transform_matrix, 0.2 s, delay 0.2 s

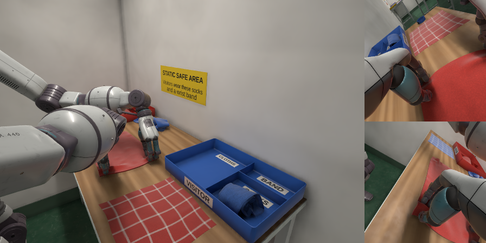R 430 -163 23, 0 1 -100, 7 100 1, 22, tips 21 36 154, 30 79 155, 6 79 154. L 618 -178 22, 0 0 -100, 2 100 0, 24, tips 21 -35 154, 30 -80 155, 6 -78 154. Base. Camera 298 -887 477, 54 76 -36, 82 -57 1
right matrix: -0.997 0.072 -0.003 0.430 0.072 0.997 0.007 -0.163 0.003 0.006 -1.000 0.023; gripper: 0.022; thumb: 0.021 0.036 0.154; index: 0.030 0.079 0.155; middle: 0.006 0.079 0.154
left matrix: -1.000 0.022 0.002 0.618 0.022 1.000 0.002 -0.178 -0.002 0.002 -1.000 0.022; gripper: 0.024; thumb: 0.021 -0.035 0.154; index: 0.030 -0.080 0.155; middle: 0.006 -0.078 0.154
base: 0.000 0.000 0.000

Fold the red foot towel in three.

right matrix: -0.997 0.072 -0.004 0.430 0.072 0.997 0.006 -0.157 0.005 0.006 -1.000 0.020; gripper: 0.000; thumb: 0.022 0.045 0.154; index: 0.030 0.071 0.155; middle: 0.006 0.071 0.154
left matrix: -1.000 0.022 0.001 0.618 0.022 1.000 0.003 -0.172 -0.001 0.003 -1.000 0.020; gripper: 0.008; thumb: 0.021 -0.043 0.154; index: 0.030 -0.071 0.155; middle: 0.006 -0.070 0.154
